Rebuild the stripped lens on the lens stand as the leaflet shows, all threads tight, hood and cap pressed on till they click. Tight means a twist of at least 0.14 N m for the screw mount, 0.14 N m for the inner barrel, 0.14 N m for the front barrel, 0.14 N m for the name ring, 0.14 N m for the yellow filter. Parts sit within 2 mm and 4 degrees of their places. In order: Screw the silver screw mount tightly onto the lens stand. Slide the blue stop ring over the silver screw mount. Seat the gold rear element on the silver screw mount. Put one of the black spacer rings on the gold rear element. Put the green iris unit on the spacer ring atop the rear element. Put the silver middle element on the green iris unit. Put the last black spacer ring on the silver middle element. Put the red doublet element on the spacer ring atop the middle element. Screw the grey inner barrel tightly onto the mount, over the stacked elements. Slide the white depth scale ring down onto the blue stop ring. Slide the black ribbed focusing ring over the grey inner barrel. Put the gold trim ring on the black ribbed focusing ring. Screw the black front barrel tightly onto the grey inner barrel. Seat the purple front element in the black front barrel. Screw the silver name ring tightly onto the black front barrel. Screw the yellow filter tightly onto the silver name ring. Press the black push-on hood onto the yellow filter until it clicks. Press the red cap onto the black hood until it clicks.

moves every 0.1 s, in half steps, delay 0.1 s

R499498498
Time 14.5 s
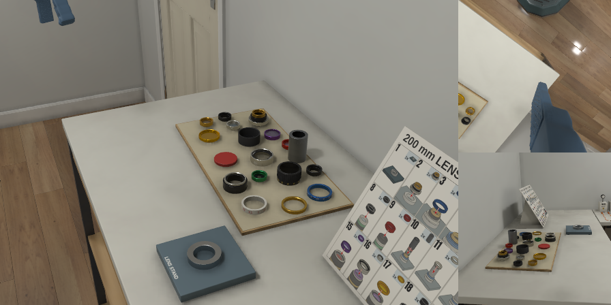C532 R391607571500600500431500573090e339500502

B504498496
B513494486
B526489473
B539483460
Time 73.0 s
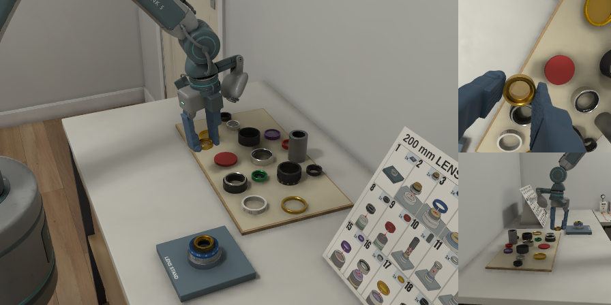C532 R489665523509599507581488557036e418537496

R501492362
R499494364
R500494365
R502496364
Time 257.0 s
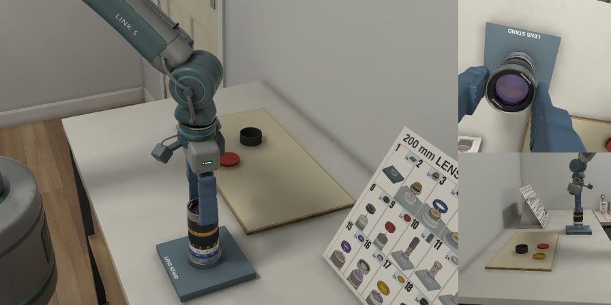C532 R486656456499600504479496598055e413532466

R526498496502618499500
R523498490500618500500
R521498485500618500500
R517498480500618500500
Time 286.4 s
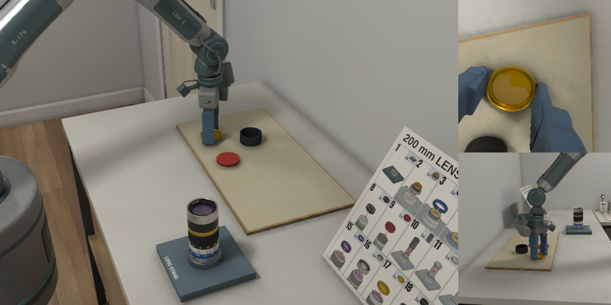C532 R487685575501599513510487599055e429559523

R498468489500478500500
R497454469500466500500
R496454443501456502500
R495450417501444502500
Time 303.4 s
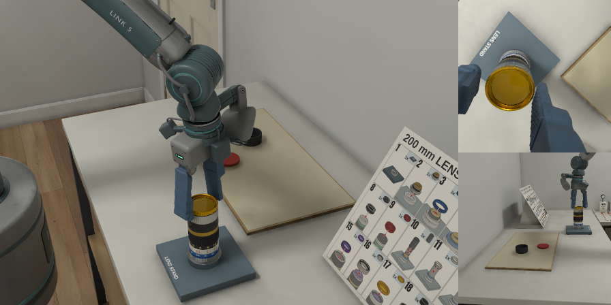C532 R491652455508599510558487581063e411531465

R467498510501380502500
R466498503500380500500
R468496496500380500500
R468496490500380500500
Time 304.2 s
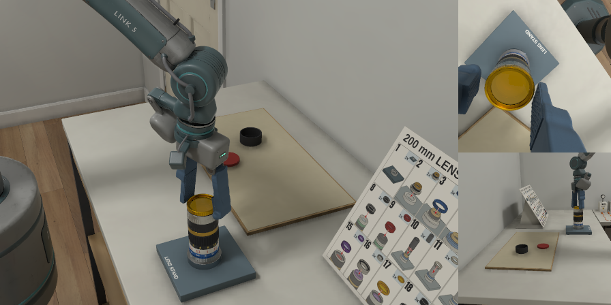C532 R481652452489599507414487549063e412532464

R491496484500426500496
R499496490500454500500
R500498494500478500478
hold
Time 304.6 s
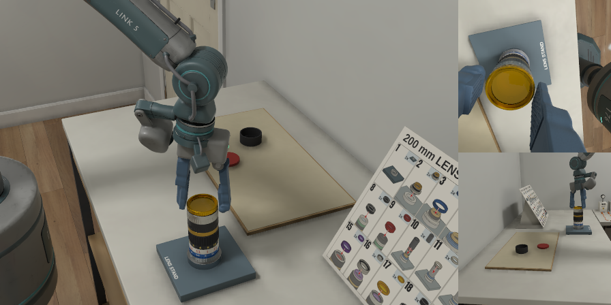C532 R480652449487599502401487506056e412532464

R497498500
hold
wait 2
R497498505498522501500
R499498511498548501500
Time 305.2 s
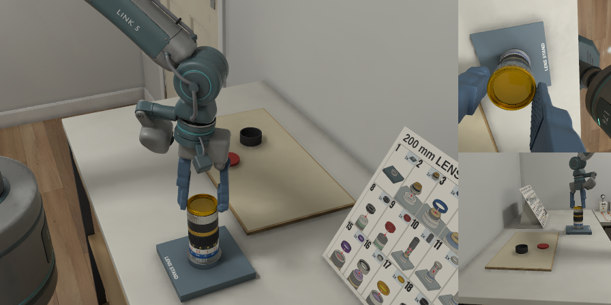C532 R480652449487599501401487505054e413532464

R501498520498580501500
R507498523500602500500
R512498524500614500500
R518498521500618500500
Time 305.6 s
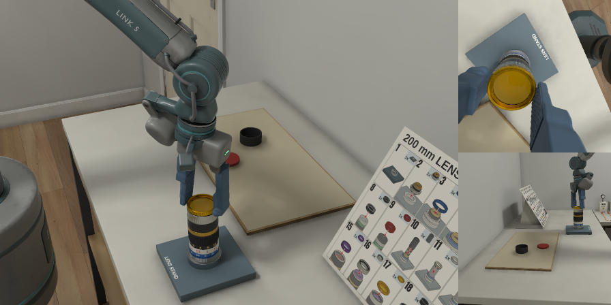C532 R481652452489599506415487550054e413532464

R520498517500618500500
R523498512500618500500
R524498506500616500500
R524498500500616500500
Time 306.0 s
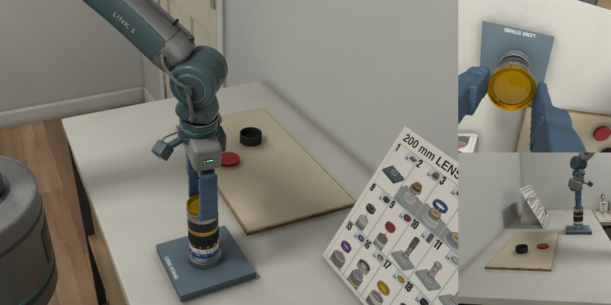C532 R486652456497599513478487597054e412532464

R525498495499616498500
R522498489499616498500
R520498486499616498500
R516498481499618498500
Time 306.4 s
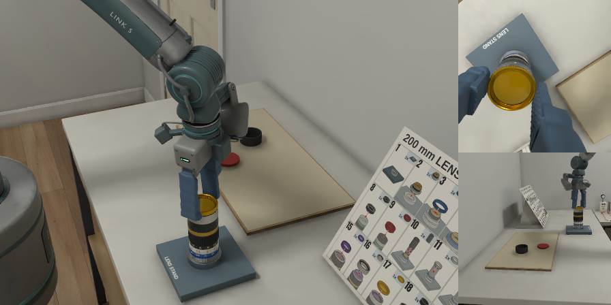C532 R491652455507599511555487583054e411532464

R512500477498618501500
R505500475498616501500
R501500473498616501500
R493498474497616500500
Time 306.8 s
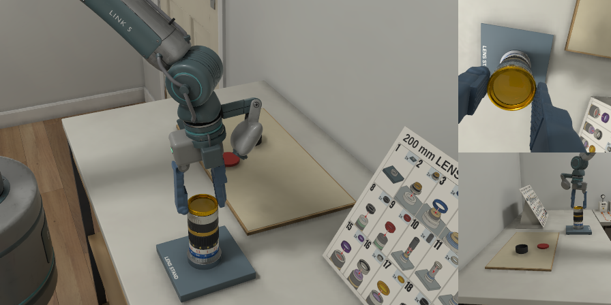C532 R494652450513599503598487517054e411531464

R489500475498616501500
R483500477498616501500
R479500479498618501500
R476498484498614501500
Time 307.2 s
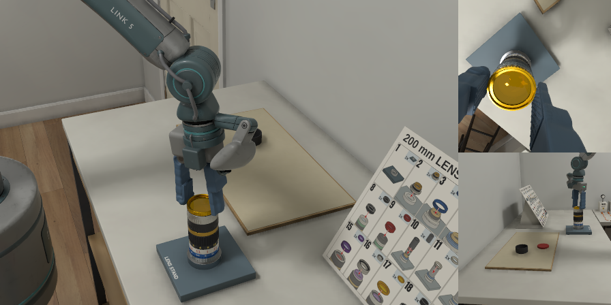C532 R493652445511599493580487441054e411531465

R478500490500594503500
R482500494500570503500
R489498499498538501500
hold
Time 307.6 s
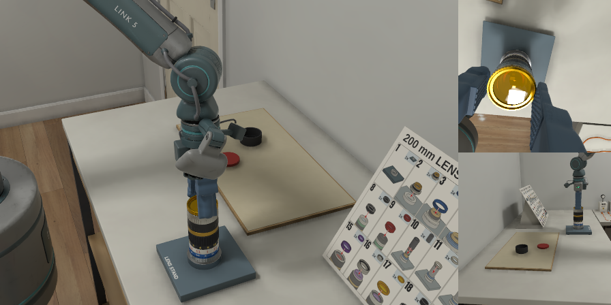C532 R489652442504599488527487404054e412532465

R497498500500502500500
hold
hold
R498498501500500500510
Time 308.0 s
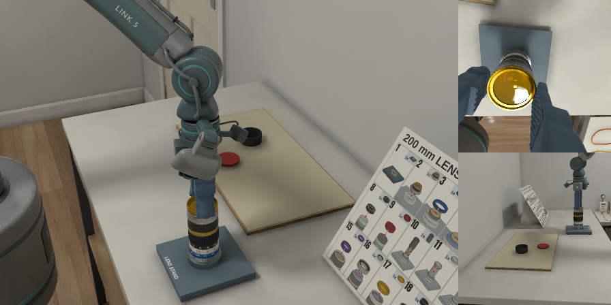C532 R489652442503599487520487403054e412532465

R498498501500500500509
hold
R497498503
R498498501500496500500
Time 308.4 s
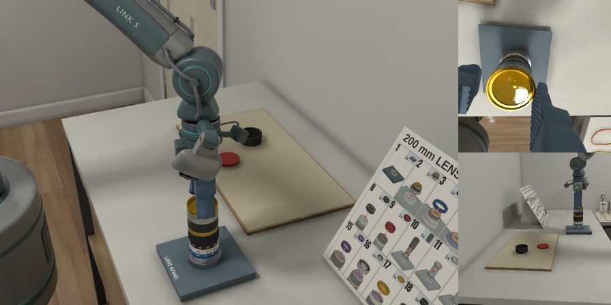C532 R489652442502599487520487403063e412532465

R500498500500488500500
R506498500500470500500
R511496504500446500500
R516496510502420499500
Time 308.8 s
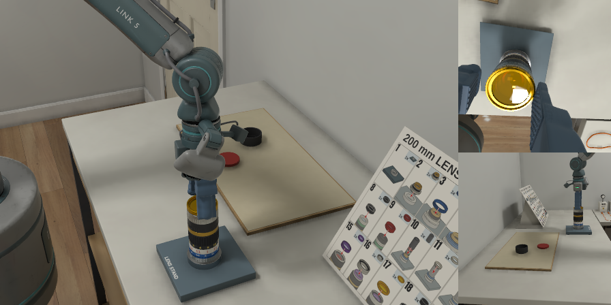C532 R489652442503599488530487405063e412532465

R519496516502398499500
R518498521500386497500
R513498528500382497500
R508498530502382499500
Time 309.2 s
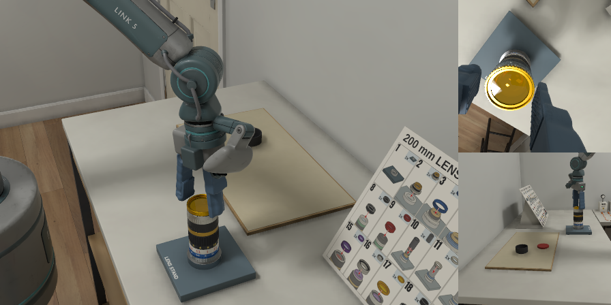C532 R493652445510599492581487443063e412532465

R502496530500382500500
R496496530502382499500
R490496532502382499500
R482498528502382499500
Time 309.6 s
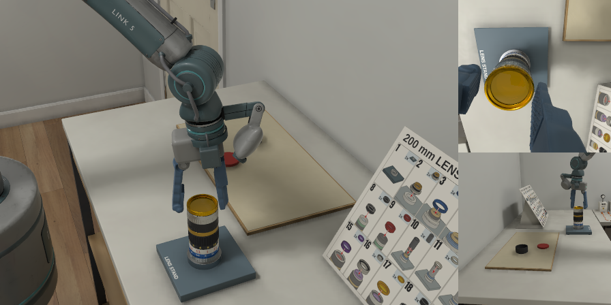C532 R495652451513599502597487520063e411531465

R477498525502382499500
R473498521503382500500
R472498516501382502500
R469498510500382500500
